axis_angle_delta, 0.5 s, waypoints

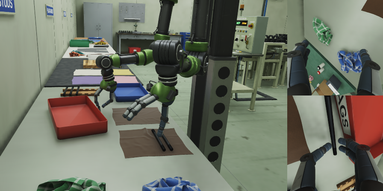R 466 -119 863, 37 0 -93, 93 0 37, 17, tips 0 -18 145, 12 16 146, -12 16 147. L 355 510 1003, 53 20 -82, -77 -28 -57, 126, tips 0 75 145, 12 -74 147, -12 -74 147. Base. Camera 523 1224 1316, -21 -94 -29, -98 21 4

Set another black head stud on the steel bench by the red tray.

right position: 0.7 0.1 -2.1; gripper: 1.7; thumb: 0.0 0.0 0.0; index: 0.0 0.0 0.0; middle: 0.0 0.0 0.0
left position: 0.0 0.0 0.0
